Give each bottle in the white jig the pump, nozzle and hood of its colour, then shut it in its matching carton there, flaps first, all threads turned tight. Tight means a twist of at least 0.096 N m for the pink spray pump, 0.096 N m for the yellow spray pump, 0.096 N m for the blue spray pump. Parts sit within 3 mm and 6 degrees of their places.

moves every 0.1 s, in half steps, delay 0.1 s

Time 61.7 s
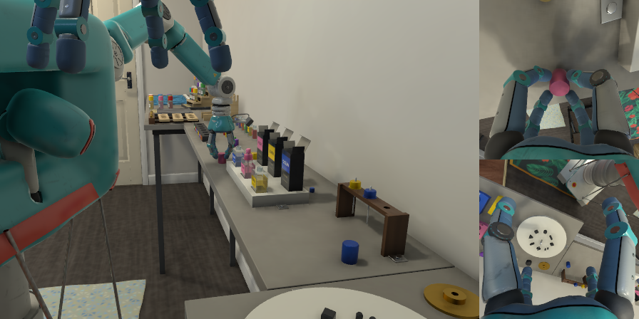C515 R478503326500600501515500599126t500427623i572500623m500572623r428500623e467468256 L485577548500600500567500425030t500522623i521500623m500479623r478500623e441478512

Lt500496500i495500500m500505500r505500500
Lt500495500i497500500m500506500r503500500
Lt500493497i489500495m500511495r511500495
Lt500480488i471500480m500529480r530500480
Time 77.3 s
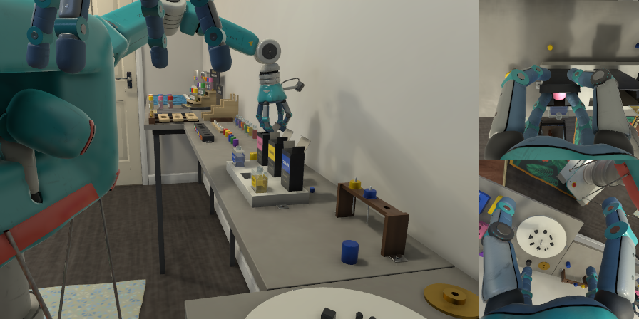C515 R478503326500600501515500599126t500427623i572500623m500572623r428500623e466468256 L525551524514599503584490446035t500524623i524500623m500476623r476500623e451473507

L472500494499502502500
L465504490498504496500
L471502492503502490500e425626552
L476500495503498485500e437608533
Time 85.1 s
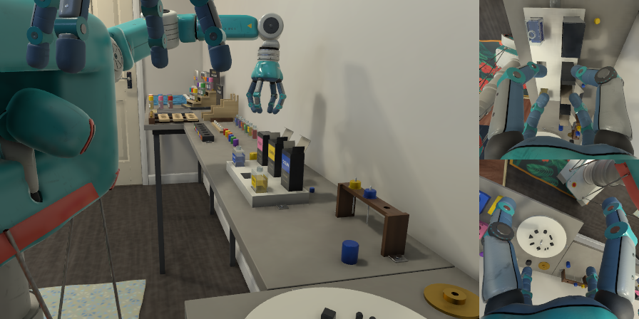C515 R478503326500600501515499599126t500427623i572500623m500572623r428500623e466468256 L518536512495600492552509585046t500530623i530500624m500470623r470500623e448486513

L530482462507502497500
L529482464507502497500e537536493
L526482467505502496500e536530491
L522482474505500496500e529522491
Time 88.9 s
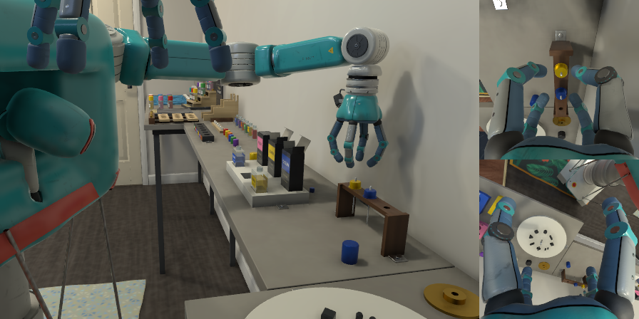C515 R478503325500600501515499599126t500427623i572500623m500572623r428500623e466468256 L557552434500600500554500584046t500530623i530500624m500470623r470500623e500506477

L497496500
hold
L500506500t500498499i497500499m500502499r502500499
L502522497t500494498i490500497m500508497r509500497
L504532495502500501500t500496500i496500500m500503500r503500500
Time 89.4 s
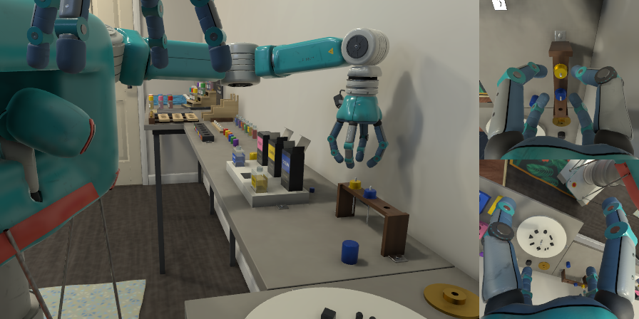C515 R478503326500600501515500599126t500427623i572500623m500572623r428500623e466468256 L558553434500600500554500584044t500529623i528500623m500471623r471500623e500506477

L502534497t500497499i495500499m500504499r505500499
L501532498t500491497i487500495m500513496r513500496
L499528502t500499500i498500500m500501500r502500500
L499520502t500494498i491500497m500508497r508500497
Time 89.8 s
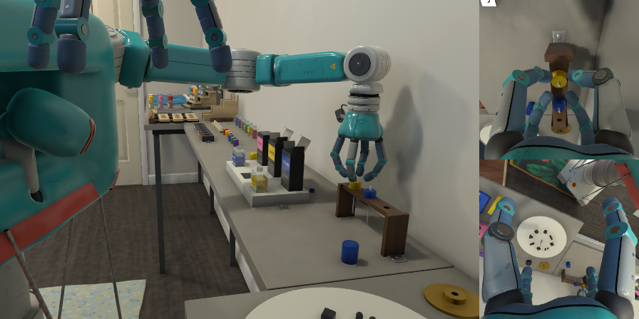C515 R478503325500600501515500599126t500427623i572500623m500572623r428500623e466468256 L558560433500600500554500584027t500521621i518500620m500481620r481500620e500509475

Lt500504502i508500503m500494503r493500503
hold
L497496500t500501502i501500503m500498503r499500503
Lt500497501i497500501m500502501r503500501
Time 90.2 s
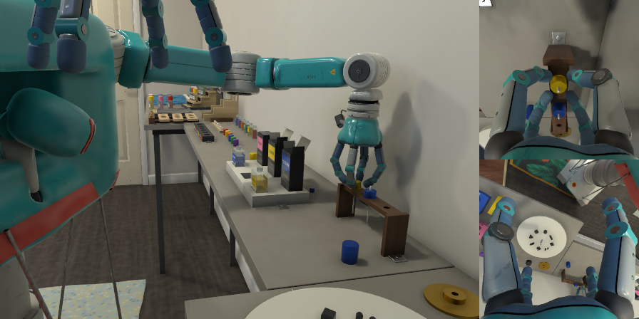C515 R478503325500600501515499599126t500427623i572500623m500572623r428500623e466468256 L558563433500600500554500584033t500523622i523500623m500477622r477500623e500511475

Lm500504500r505500500
Lt500495500i494500500m500505500r506500500
Lt500495500i495500500m500505500r505500500
Lt500495500i495500500m500505500r505500500
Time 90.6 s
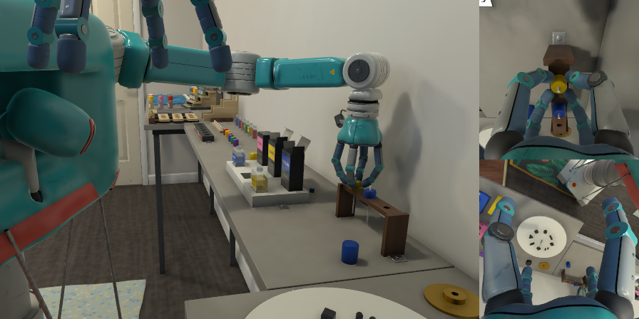C515 R478503326500600501515500599126t500427623i572500623m500572623r428500623e466468256 L558562433500600500554500584024t500518623i517500623m500481623r483500623e500510475

Lt500495500i499500500m500505500r501500500
Lt500495500m500501500
Lt500495497i489500495m500509495r511500495
Lt500489493i480500489m500519489r520500489
Lt500484490i474500484m500526484r526500484
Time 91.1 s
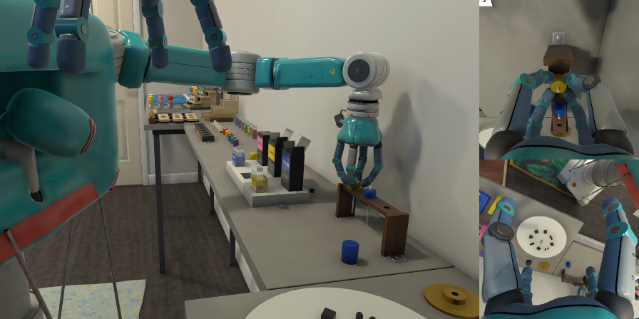C515 R478503326500600501515500599126t500427623i572500623m500572623r428500623e466468256 L558562433500600500554500584018t500514624i516500624m500483624r484500624e500510475

Lm500524485
Lt500485491
Li476500485m500523486
hold
L498494499
L497476500
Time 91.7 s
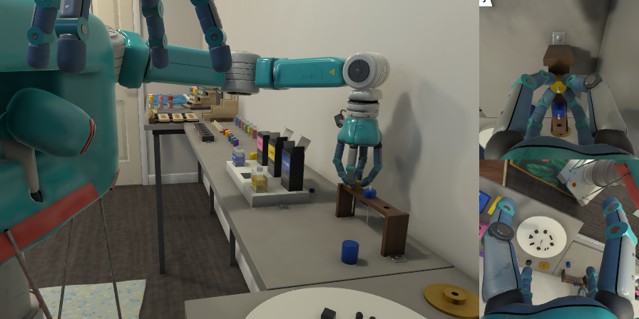C515 R478503326500600501515500599126t500427623i572500623m500572623r428500623e466468256 L558562433500600500554500584016t500514622i514500623m500485623r485500623e500510475

L497454500
L497436500
L493430503500498500500
L475440514500490500500
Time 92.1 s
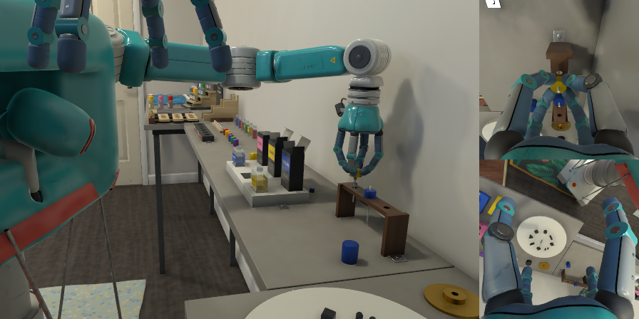C515 R478503326500600501515500599126t500427623i572500623m500572623r428500623e466468256 L558555433500600500554500584016t500514622i514500623m500485623r485500623e500507475

L453456530500480500500
L432472547500470500500
L416480555500464500500
L412484557500462500500
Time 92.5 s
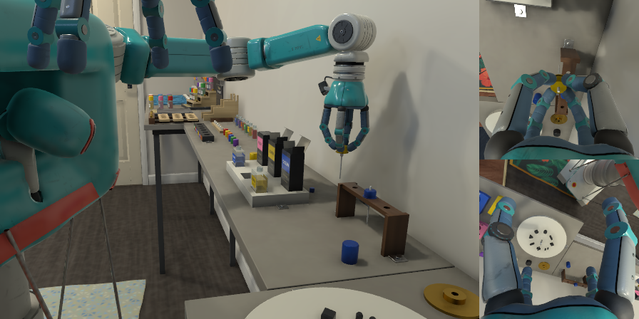C515 R478503325500600501515499599126t500427623i572500623m500572623r428500623e466468256 L550545439500600500542500591016t500514622i514500623m500485623r485500623e495502484

L412484557500462500500
L412484557499462502500
L412484557500462503500
L412482557502462501500
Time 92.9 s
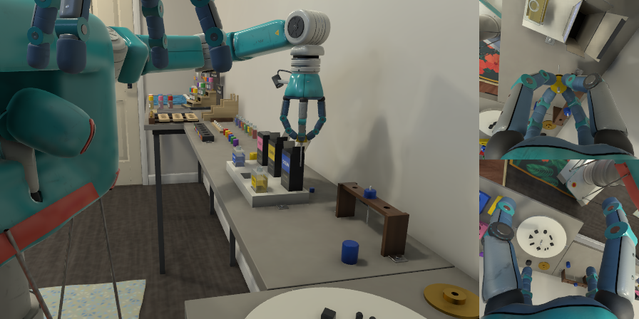C515 R478503326500600501515499599126t500427623i572500623m500572623r428500623e466468256 L531542451501600500515500599016t500514622i514500623m500485623r485500623e479497501

L417486553500462500500
L435506542499464502500
L457524528499468502500
L481522513500480500500
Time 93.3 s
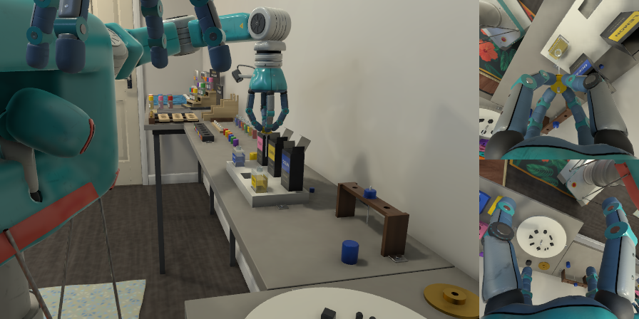C515 R478503326500600501515499599126t500427623i572500623m500572623r428500623e466468256 L514540462500600500487500599015t500514622i514500623m500485623r486500623e460487510

hold
L499498502
hold
L499500502
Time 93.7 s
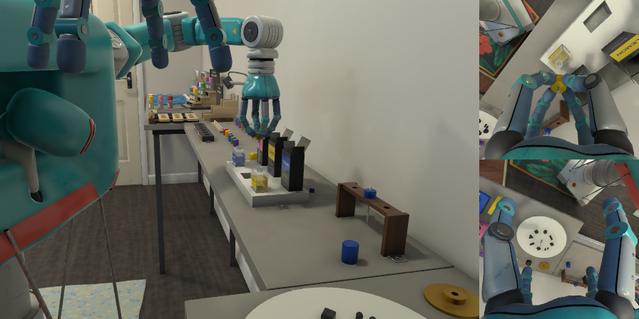C515 R478503325500600501515500599126t500427623i572500623m500572623r428500623e466468256 L511543464500600500479500598015t500514622i514500623m500485623r486500623e456485511

L501520498
L502542497
L501556498
L500558500
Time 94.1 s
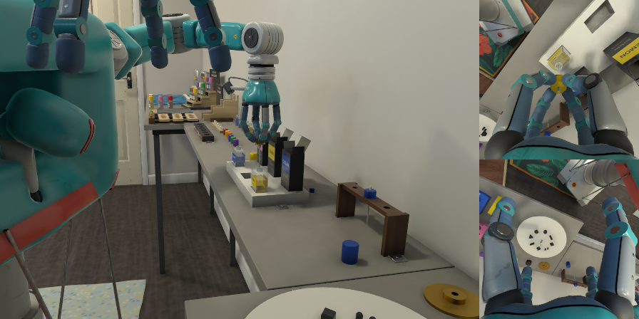C515 R478503325500600501515499599126t500427623i572500623m500572623r428500623e466468256 L512548463500600500479500598015t500514622i514500623m500485623r486500623e457487511

L498546499500500500500
L498532499
L500522500
L499518502
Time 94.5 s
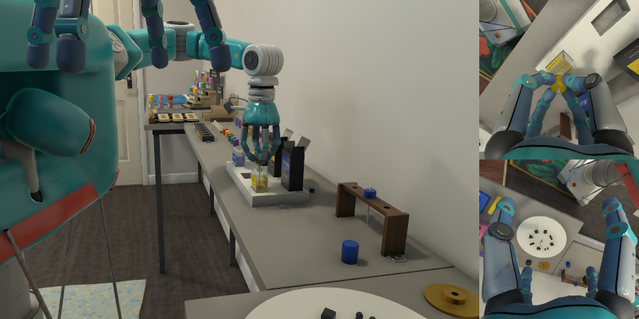C515 R478503326500600501515500599126t500427623i572500623m500572623r428500623e466468256 L511558463500600500479500598015t500514622i514500623m500485623r486500623e459492511

L497510500
hold
hold
L500498500i476499485r524499485
hold
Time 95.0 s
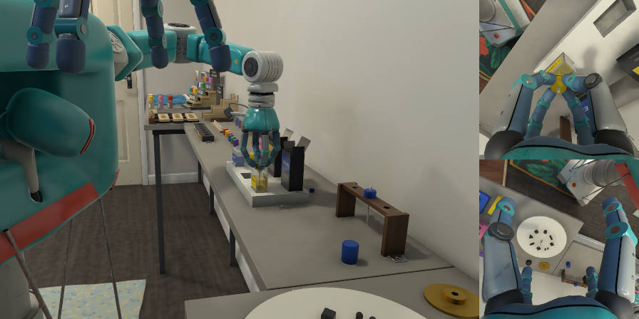C515 R478503326500600501515500599126t500427623i572500623m500572623r428500623e466468256 L511561463500600500479500598015t500514622i514500623m500485623r486500623e459493511

L500498500500524500500
L500498500500566500500i476499485r524499485
L499498502500596500500i476499485r524499485
L499498502500604500500i476499485r524499485
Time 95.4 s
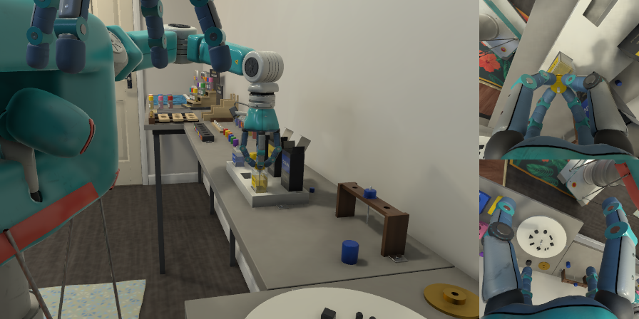C515 R478503326500600501515500599126t500427623i572500623m500572623r428500623e466468256 L512561463500600500510500599015t500514622i514500623m500485623r486500623e459493511

L497498500500606500500i476499485r524499485
L497498500497608500500i476499485r524499485
L497498500497608500500i476499485r524499485
L499498502500606500500i476499485r524499485
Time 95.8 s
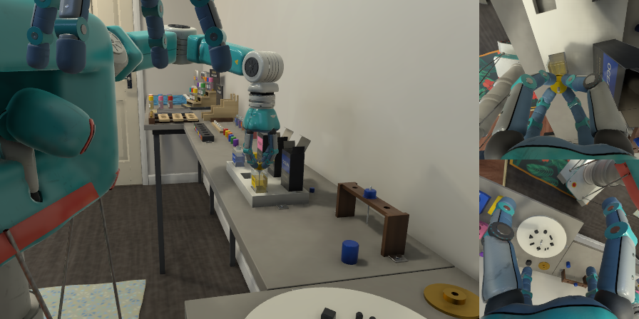C515 R478503325500600501515499599126t500427623i572500623m500572623r428500623e466468256 L512561463500600500577501563015t500514622i514500623m500485623r485500623e459493511

L500498500500608500500i476499485r524499485
L500498500498608499500i476498485r524498485
L497498500498606499500i476498485r524498485e497494500
L497498500500608500500i476498485r524498485
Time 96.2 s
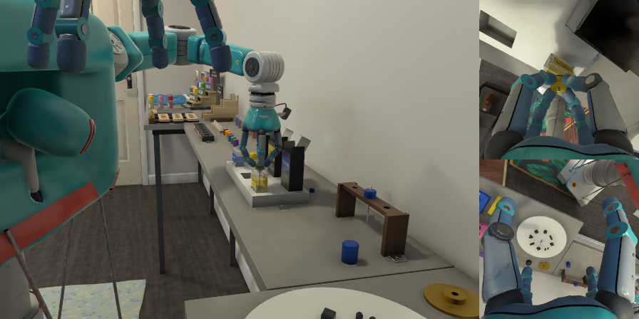C515 R478503326500600501515500599126t500427623i572500623m500572623r428500623e466468256 L512561463500600500599500490015t500514622i514500623m500485623r485500623e459494511

L497498500500608500500i476498485r524498485
L499500502498608499500i476498485r524498485
L499498502498608499500i476498485r524498485
L499498502500606500500i476498485r524498485
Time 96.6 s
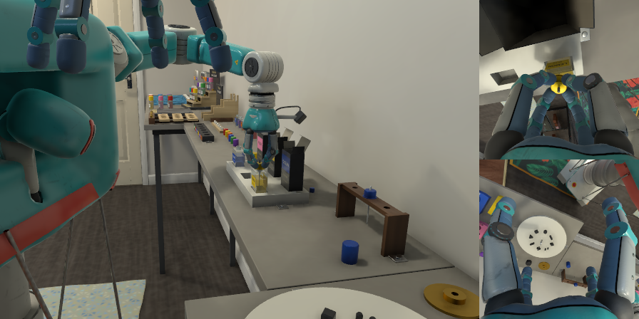C515 R478503325500600501515499599126t500427623i572500623m500572623r428500623e466468256 L512561463500600500563500422015t500514622i514500623m500485623r485500623e459493511

L499498502500606500500i476498485r524498485
L497498500500608500500i476498485r524498485
L497498500500608500500i476498485r524498485
L500498500499608502500i476498485r524498485e504496498
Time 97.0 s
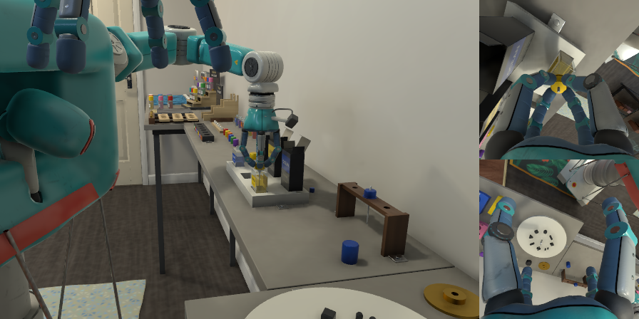C515 R478503325500600501515499599126t500427623i572500623m500572623r428500623e466468256 L512561463500600500489500401015t500514622i514500623m500485623r486500623e459494511

L500498500499608502500i476498485r524498485
L499498502498608499500i476498485r524498485
L497498500498606499500i476498485r524498485
L497498500500606500500i476498485r524498485
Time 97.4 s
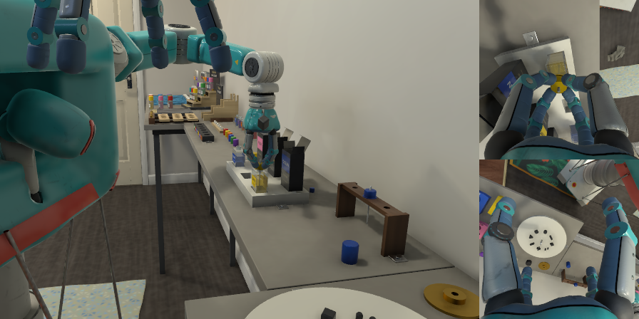C515 R478503325500600501515499599126t500427623i572500623m500572623r428500623e466468256 L512561463500600500422500438015t500514622i514500623m500485623r486500623e459493511

L500498500500608500500i476498485r524498485
L500498500500608500500i476498485r524498485
L499498502500608500500t500492496i487499494m500513494r513499494
L499498502500608500500t500501500i499500500m500501500r501500500
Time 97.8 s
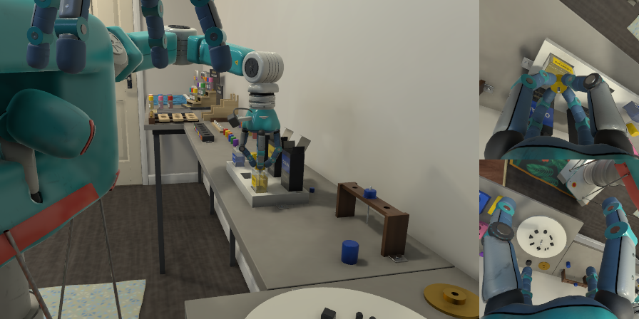C515 R478503325500600501515499599126t500427623i572500623m500572623r428500623e466468256 L512561463500600500401500512016t500514622i514500623m500485623r485500623e459494511

L499498502499584502500t500502500i501500500m500499500r499500500
L497498500499542502500t500502500i502500500m500498500r497500500
Lt500503499i503500499m500497499r497500499
Lt500507500i507500499m500493499r492500499
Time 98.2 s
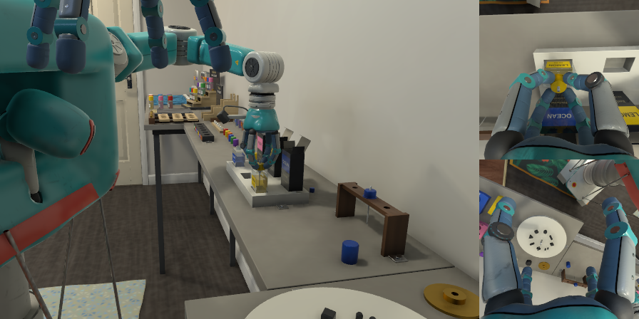C515 R478503326500600501515500599126t500427623i572500623m500572623r428500623e466468256 L511561463499600500418499557021t500516623i517500624m500482623r483500624e459494511

L500498500m500493500r494500500
Lm500496500
hold
Lr499500500
hold
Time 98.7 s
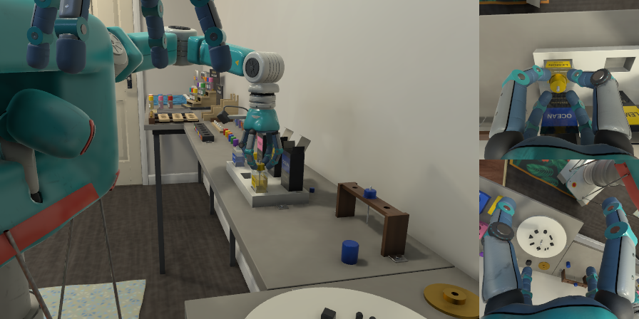C515 R478503326500600501515500599126t500427623i572500623m500572623r428500623e466468256 L512561463499600500418499557033t500523623i524500623m500476623r477500623e460494511

L498498499500494500500
L498498499501460498500
L498498499501420498500
L500496500500400500500
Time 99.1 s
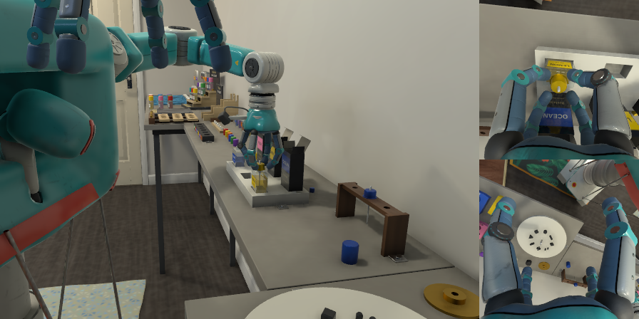C515 R478503326500600501515500599126t500427623i572500623m500572623r428500623e466468256 L512562463500600500408500539033t500523623i524500623m500477623r477500623e460494511

L500498500500394500500
L497498500500394500500
L497498500500394500500
L500498500502394501500e504494498
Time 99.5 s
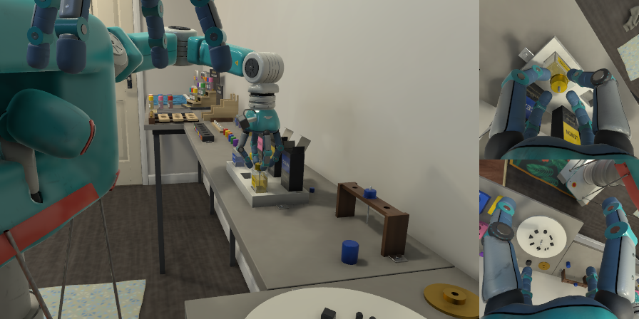C515 R478503326500600501515500599126t500427623i572500623m500572623r428500623e466468256 L512562463500600500407500464033t500523623i524500623m500477623r477500623e459494511

L500498500502394501500
L500496500501394498500
L497498500501394498500
L497498500500394500500
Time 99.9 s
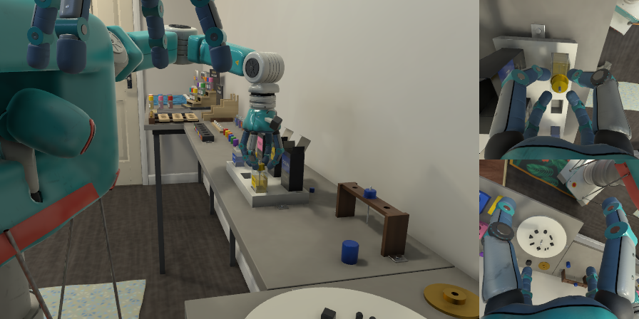C515 R478503325500600501515500599126t500427623i572500623m500572623r428500623e466468256 L512561463500600500460500409033t500523623i524500623m500477623r477500623e460493511

L497498500502394501500
L500498500502392501500
L500498500501392498500
L497498500501394498500
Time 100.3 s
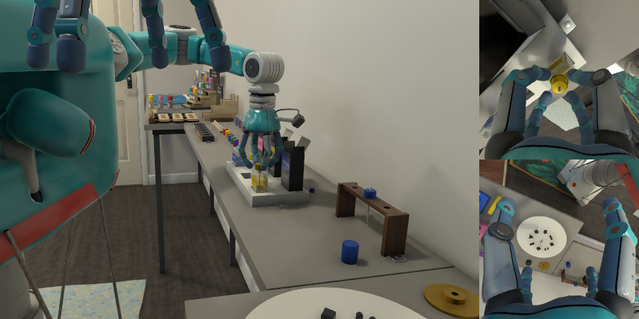C515 R478503326500600501515500599126t500427623i572500623m500572623r428500623e466468256 L512562463500600500536500407033t500523623i524500623m500477623r477500623e460494511

L497498500500394500500
L500498500500394500500
L500498500502394501500
L498496499502394501500
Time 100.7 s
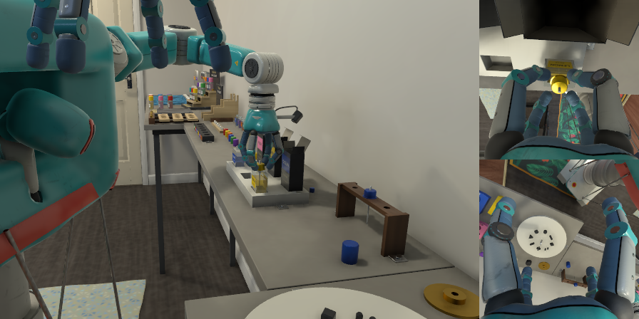C515 R478503326500600501515500599126t500427623i572500623m500572623r428500623e466468256 L512562463500600500591500459033t500523623i524500623m500477623r477500623e459494511

L498496499500394500500
L499498502501394498500
L499498502503392500500
L498498499502392501500
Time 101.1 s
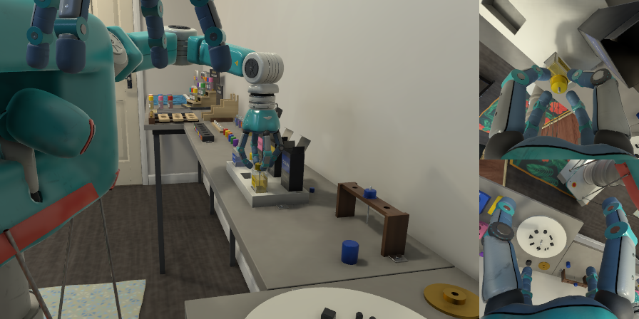C515 R478503326500600501515500599126t500427623i572500623m500572623r428500623e466468256 L512562463500600500593500536033t500523623i524500623m500477623r477500623e459494511

L498498499500394500500
L499498502500394500500
L499498502500394500500t500497500i497500500m500502500r503500500e501494498
L498498499500394500500t500496500i496500500m500504500r505500500
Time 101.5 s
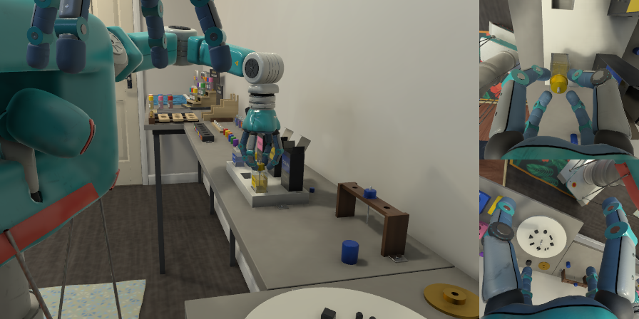C515 R478503326500600501515500599126t500427623i572500623m500572623r428500623e466468256 L512562463500600500541500591033t500523623i524500623m500477623r477500623e460494511

L498496499503398500500t500496500i496500500r505500500
L497498500502432501500t500496500i496500500m500504500r505500500
Lt500496500i496500500m500504500r505500500
Lt500496500i496500500m500504500r505500500
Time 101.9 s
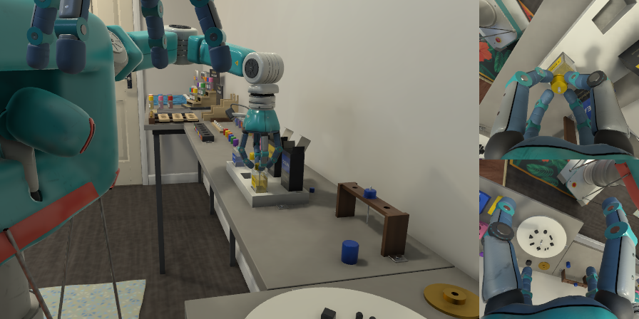C515 R478503326500600501515500599126t500427623i572500623m500572623r428500623e466467256 L512562463500600500483500599024t500518623i519500623m500481623r482500623e460494511

L500498500500504500500t500496500i495500500m500504500r505500500
L500498500500538500500t500501500i495500500m500504500r500500499
L498498499498580499500t500498499i496500499m500503499r505500498
L497498500498602499500t500491496i488500494m500512494r514500493
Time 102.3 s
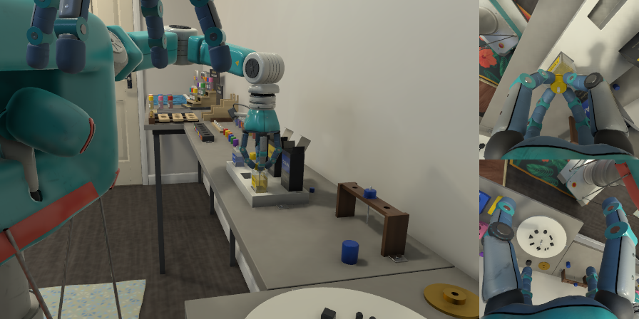C515 R478503326500600501515500599126t500427623i572500623m500572623r428500623e466467256 L512562463499600500502500600020t500517623i516500624m500484623r484500624e460494511

L499498502498606499500t500487493i483500490m500516491r519500490
L499498502500606500500
L498498499500606500500t500489494
L498496499500608500500i485500491
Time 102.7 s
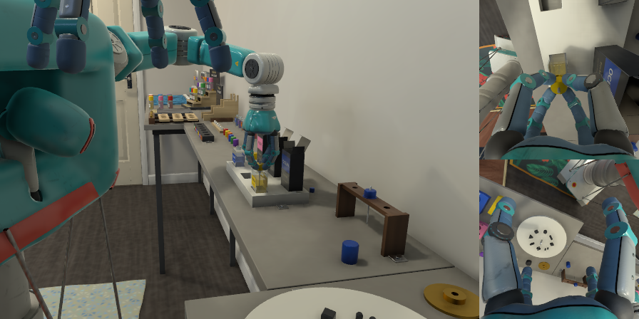C515 R478503326500600501515500599126t500427623i572500623m500572623r428500623e466467256 L512562463500600500571500570016t500514622i515500623m500485622r485500623e460494511

L498496499498608499500
L499498502498606499500e497494500
L499498502500606500500
L499496502500606500500
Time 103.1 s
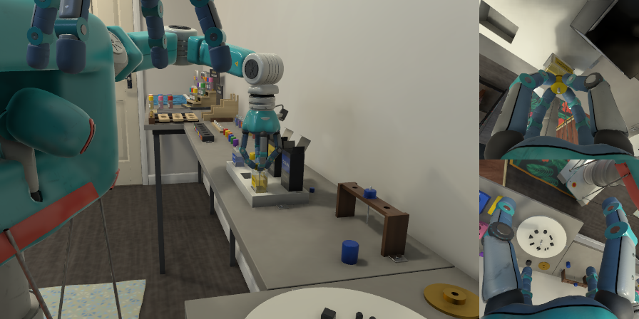C515 R478503326500600501515500599126t500427623i572500623m500572623r428500623e466467256 L512562463500600500600500499016t500514622i515500622m500485622r485500623e460494511

L500496500498606499500
L497496500498606499500
L497496500500608500500
L500498500500608500500
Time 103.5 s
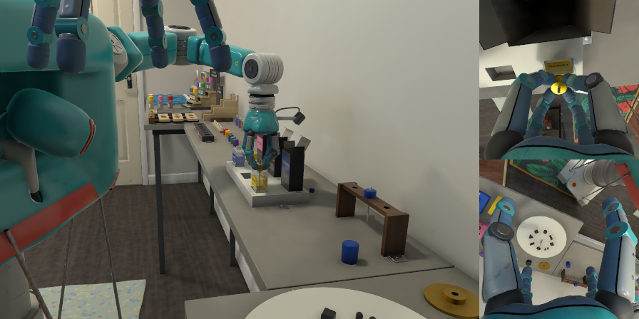C515 R478503326500600501515500599126t500427623i572500623m500572623r428500623e466468256 L512562463500600500570500429016t500514622i515500622m500485622r485500623e459494511

L500498500500606500500
L498498499500606500500
L497498500497606500500
L497498500497606500500e497492500
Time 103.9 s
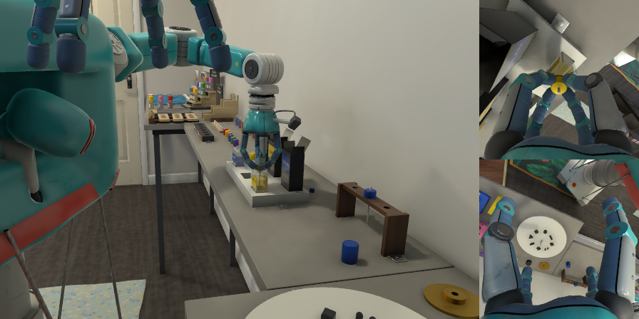C515 R478503326500600501515500599126t500427623i572500623m500572623r428500623e466468256 L512562463500600500499500400016t500514622i515500622m500485622r485500623e460495511

L500496500500606500500
L500496500500608500500
L500498500498608499500
L497498500498606499500
